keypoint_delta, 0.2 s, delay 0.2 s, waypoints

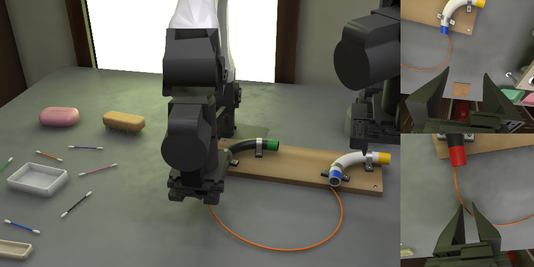R -8 468 597, 2 100 1, 97 -1 -22, 22. L 254 358 539, 4 100 1, 96 -4 -28, 75. Camera 493, -2 51 86, 100 5 0

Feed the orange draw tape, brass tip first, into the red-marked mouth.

R501503483498500491500500502 L500500500
